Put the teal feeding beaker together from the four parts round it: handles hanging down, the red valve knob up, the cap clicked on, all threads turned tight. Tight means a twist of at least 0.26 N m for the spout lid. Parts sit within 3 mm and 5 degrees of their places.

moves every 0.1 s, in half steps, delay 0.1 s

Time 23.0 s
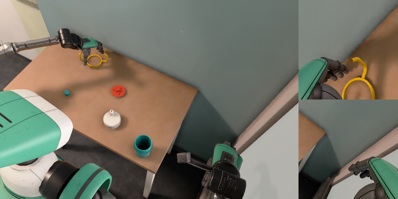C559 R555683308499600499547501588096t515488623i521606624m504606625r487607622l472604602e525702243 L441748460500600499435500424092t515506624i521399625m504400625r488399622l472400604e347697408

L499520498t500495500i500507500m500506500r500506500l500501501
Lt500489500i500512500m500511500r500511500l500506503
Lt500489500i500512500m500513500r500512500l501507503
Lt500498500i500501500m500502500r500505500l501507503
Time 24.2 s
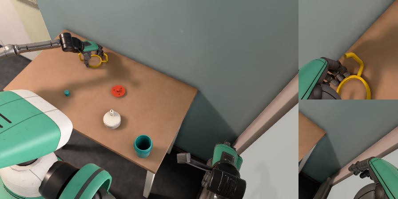C559 R554683308498600500547501588096t515490624i521603625m504604625r488604622l472603603e524702242 L441752460501600498436499423071t515496624i521411625m504410624r488415622l472414609e347698409

R486504519511496505500t500505501i500497500m500499500l500498501e501516497 L516464484478492496500
R483508524517496508500t500501500i500499500m500498500e497520495 L529460468471490496500
R479508529521496510500m500499500e493520490 L538460457467488494500
R475512534522494511500i500501500e492524488 L543468449464488493500
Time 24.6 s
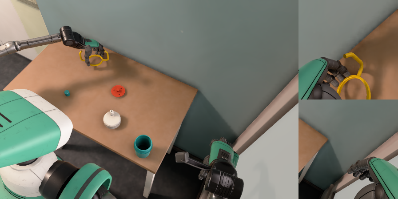C559 R551685313494599509546494589090t515495624i521599625m504601625r488601622l472600605e524706241 L446745455504598481440487421071t515497624i521411625m504410625r488416622l473414609e352696410

R474510537522494511500e492524488 L544468448464488493500
R474512537522494511500e487520485 L544470448462490494500
R474512537523494513500 L544470448462490494500
R474512537523494513500 L546468447464488493500
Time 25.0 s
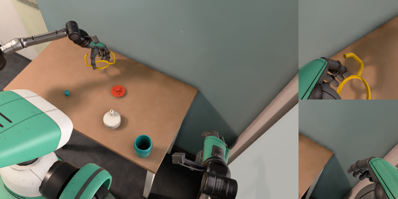C559 R546687321486596524543484589091t515494624i521600625m504600625r488601622l472600605e521710239 L455738443511590457445469422071t515497624i521411625m504410625r488416622l473414609e359695411

R474512537524494510500 L546470447464488493500
R474512537524494510500 L544470448464488493500
R474512537523494513500 L543470446464488493500e528500502
R473512538523496513500 L543472446464488493500e524496500
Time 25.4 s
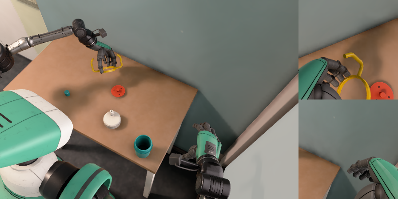C559 R541689329478590537541474587091t515494624i521600625m504600625r488601622l472600605e519713236 L464733433518577439449454427071t515497624i521411625m504410625r488416622l473414609e364695411

R473514538522496511500 L543472446464488493500
R473514538524494510500 L543470446464488493500
R474514537524494510500 L545472445462488494500
R475512539525494512500 L545472445462488494500
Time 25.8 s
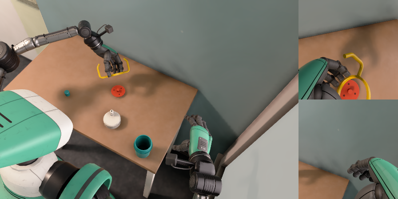C559 R534692338468579552540462583091t515494624i521600625m504600625r488601622l472600605e515718234 L475725419529555422453437438071t515497624i521411625m504410625r488416622l473414609e371696411

R475514539523494513500 L545472445464488493500
R473514538522494511500e488512493 L542472445464488493500
R473514538522494511500e490510492 L542472445464488493500
R473514538522494511500 L544472443464488493500e517512500
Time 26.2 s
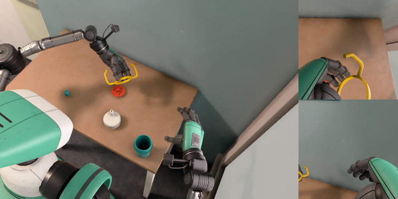C559 R529694346460568562541453578091t515494624i521600625m504600625r488601622l472600605e513721233 L483719409537535414455426451071t515497624i521411625m504410625r488416622l473414609e374698411

R475516539522494511500 L544474443464488493500t501490500i499508500e514514500
R474512540524494510500 L545468442464488493500e515512497
R474514540525496512500 L543474442464488493500e516518499
R473514538523496513500 L544474441463488492500e516518499
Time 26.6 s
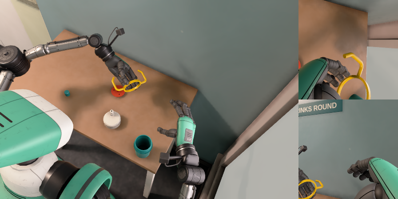C559 R523697355452552571542443571091t515494624i521600625m504600625r488601622l472600605e513723233 L494712396546507412455416469071t515496624i521411625m504410625r488416622l473414609e378702411

R474514540522494511500 L544474443461488493500
R474512537521494510500 L544472443464488493500
R478510532518496509500 L542472445467490494500
R484508523515496507500 L533478453472490495500
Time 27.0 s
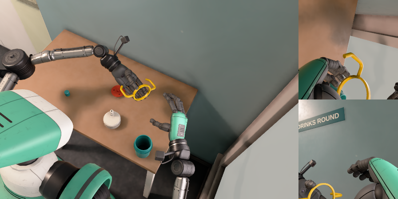C559 R518699364446536576544436562091t515494624i521600625m504600625r488601622l472600605e515729237 L504705384553482417452413488071t515497624i521411625m504410625r488416622l473414609e382706411

R489506515511498505500 L524484464479492497500
R494504509 L514490481487496499500
hold
R498500501 L502498499499500498500
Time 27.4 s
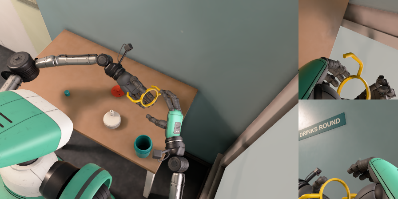C559 R516700367444530577546433559091t515494624i521600625m504600625r488601622l472600605e515731239 L508702378556471423451413497071t515497624i521411625m504410625r488416622l473414609e385708410

hold
hold
R492498510500498500500
R486500519499498498500
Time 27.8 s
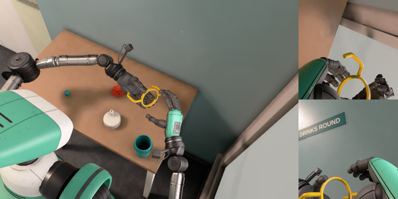C559 R515700367444530577546433559091t515494624i521600625m504600625r488601622l472600605e516731240 L509702378556470423450413498071t515497624i521411625m504410625r488416622l473414609e385708410

R483502524499498498500
R480506524
R481506522
R485506517t500504500i500497500m500497500r500497500l500501500
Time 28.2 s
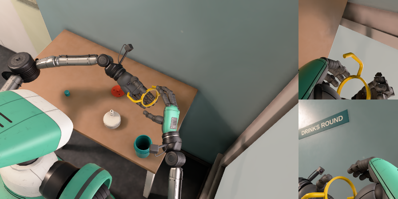C559 R512701372443531576544434560091t515494624i521600625m504600625r488601622l472600605e520728242 L509702378556470423450413497071t515497624i521411625m504410625r488416622l473414609e385708410

R492504510t500509500i500492500m500492500r500492500l500497502
R496502505t500512500i500488500m500488500r500488500l501493503
Rt500503500i500499500m500499500r500494500l501493503
Rt500507500i500498500m500499500r500495500l501493503
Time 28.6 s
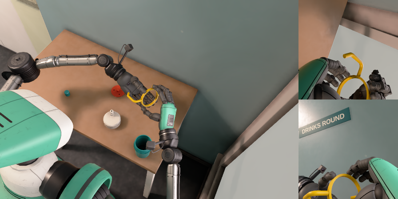C559 R510701374443531576545433560073t515503624i521591625m504591625r488591622l472596607e521727243 L509702378556470423451413497071t515496624i521411625m504410625r488416622l473414609e385708410

Rt500511501i500496501m500499500l500496502
Rt500515500i500491500m500494500r500497500l500496501
Rr500497500l500497501
Ri500491500
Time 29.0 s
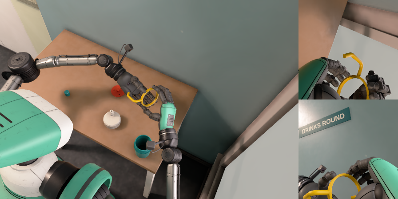C559 R510702374443531576545434560071t515506625i521592626m504592625r488589622l473590609e521727243 L509702378556470423450413497071t515497624i521411625m504411625r488416622l473414609e385708410

Lt499492500i500506500
Lt500497500i500502500m500501500
L499500498498500501500t500501500i500499500m500499500r500499500
Lt500501500i500499500m500498500r500498500l500498500
R501498497 L498500501t500502500i500498500m500498500r500497500l500499500
